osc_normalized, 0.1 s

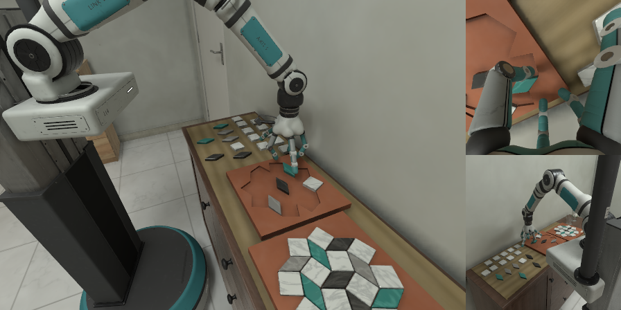R 673 37 864, 0 -2 -100, 95 31 -1, 58, tips 0 -37 147, 112 -36 130, 22 30 146, -22 30 146, -113 -37 129. Base. Camera 486 -600 1315, 0 82 -57, 100 -4 -6

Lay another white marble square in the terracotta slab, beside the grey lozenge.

[0.047, 0.144, -0.016, -0.009, 0.006, 0.000, 0.26, 0.000, 0.000, 0.000, 0.000, 0.000, 0.000, 0.000, 0.000, 0.000, 0.000, 0.000, 0.000, 0.000, 0.000, 0.000, 0.000, 0.000, 0.000]
